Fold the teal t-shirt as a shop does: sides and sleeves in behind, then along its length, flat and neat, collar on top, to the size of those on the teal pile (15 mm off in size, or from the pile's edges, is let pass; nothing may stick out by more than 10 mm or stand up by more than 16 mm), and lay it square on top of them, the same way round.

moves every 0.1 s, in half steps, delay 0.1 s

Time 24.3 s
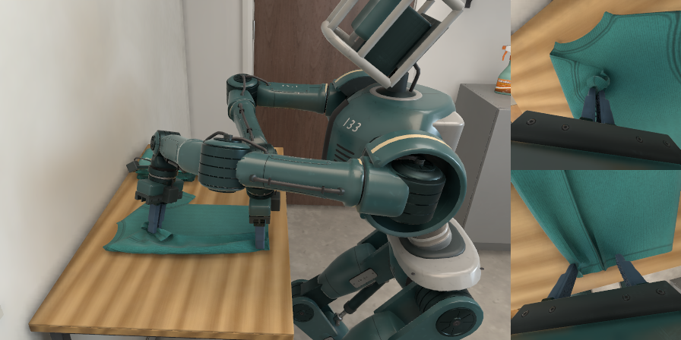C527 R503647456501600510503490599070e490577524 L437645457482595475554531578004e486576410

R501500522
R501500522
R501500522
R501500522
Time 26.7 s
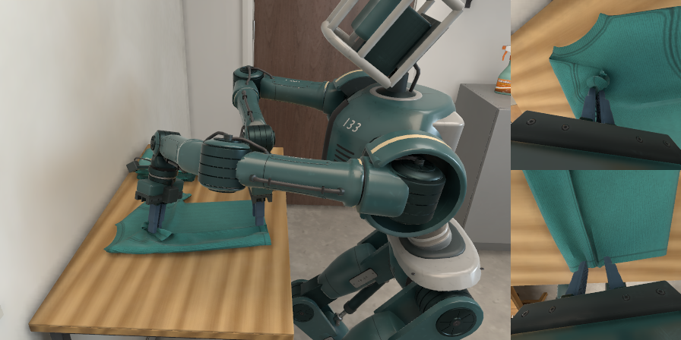C527 R501642464500600501481499598030e493576538 L437645457482595475554531578004e486576410

R498500500498498500500
hold
hold
R500506498500498500500
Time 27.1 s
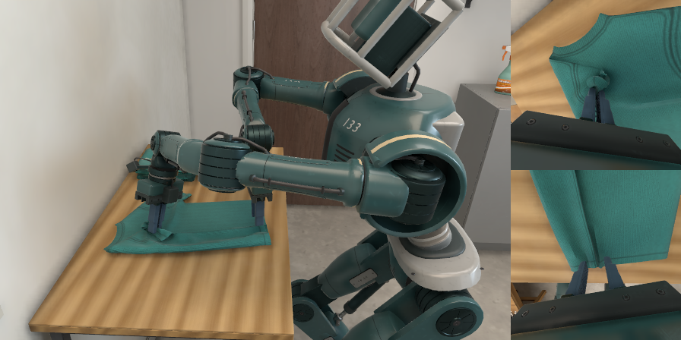C527 R501642464500600500479500598030e494576538 L437645457482595475554531578004e486576410

R499512494500496500497
R499516494
R497518494
R498518496e499504490
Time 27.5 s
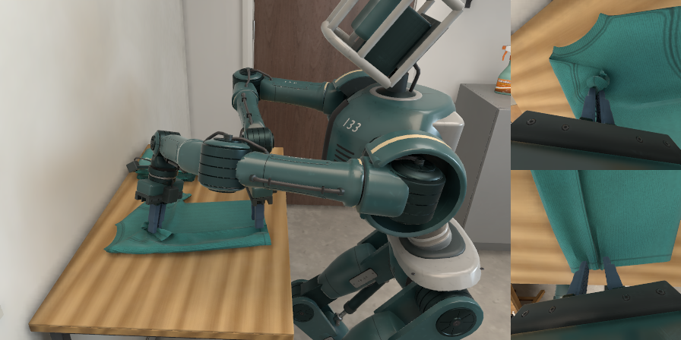C527 R500644463500600500477500597027e493578537 L437645457482595475554531578004e486576410

R500516498e497502494 Le501498504
R500510500
R500506500
hold
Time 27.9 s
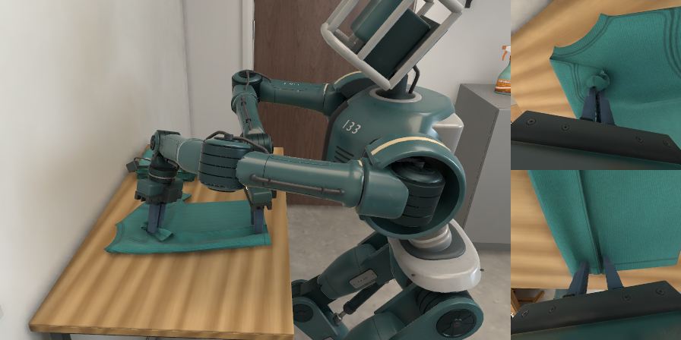C527 R500647463500600500477500597027e493579537 L437645457482595475554531578004e486575410

hold
R500500500500500500492
hold
hold
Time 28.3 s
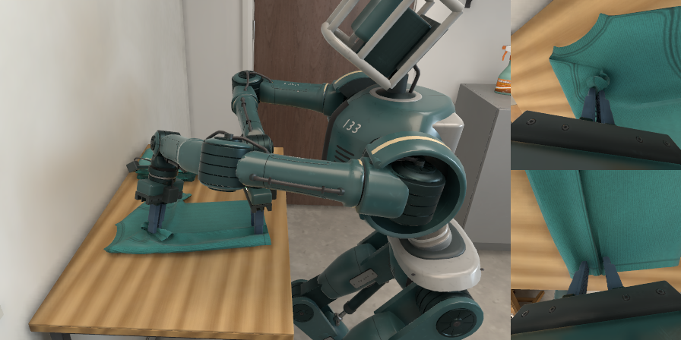C527 R500648463500600500477500597020e493579537 L437645457482595475554531578004e486575410

hold
R500500500500500500492
hold
hold
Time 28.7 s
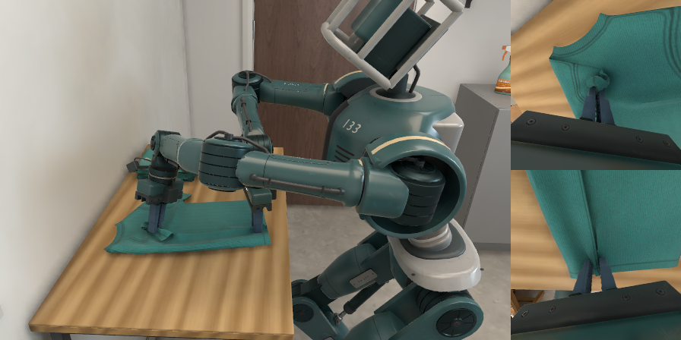C527 R500648463500600500477500597011e493579537 L437645457482595475554531578004e486575410

hold
R500500500500500500494
R500500500500500500494
hold
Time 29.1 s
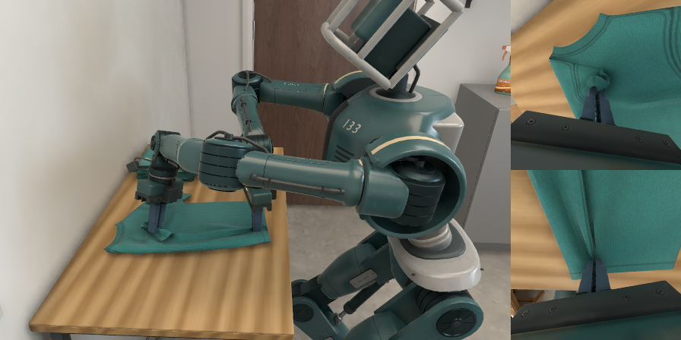C527 R500648463500600500477500597003e493579537 L437645457482595475554531578004e486575410

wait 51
R500492498500502500500 L499494496502496498500
R499486496 L499486494505492495500
R501482492500502500500 L499480490507488495500
R501480490500504500500 L500478488507488495500
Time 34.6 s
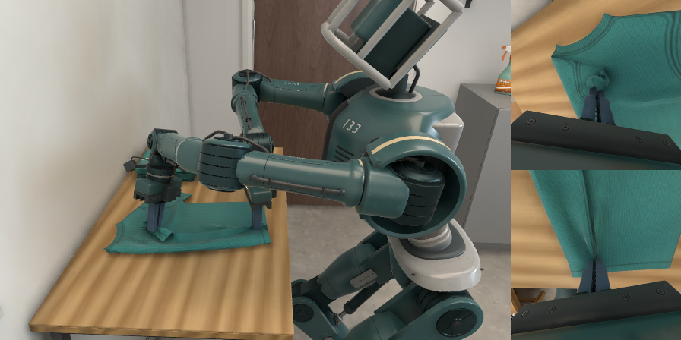C527 R500645462500600500478500598003e493577536 L437643456486596477551527582004e486575408

R500476486 L500476484509486495500
R500476484502506498500 L499474480511484494500
R501474478500506498500 L499474476513478492500
R501472474500508500500 L498474472515474492500
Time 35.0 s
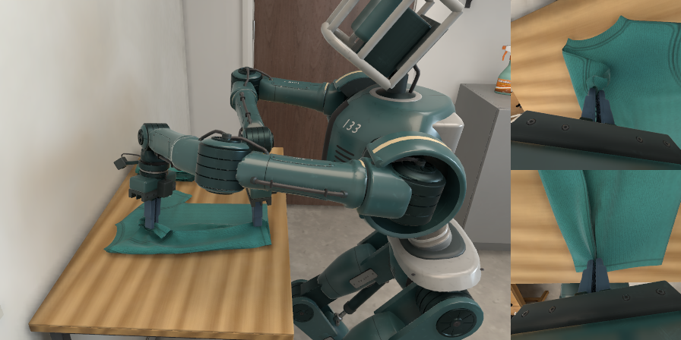C527 R500640458501600500482500598003e492575533 L437638452492598483541518589004e485572402

R502474469500508500500 L500474468515474494500
R502476466500510500500 L501476464515474494500
R504480465500508500500 L499482464513474494500
R503484463500508500500 L499486464512474496500
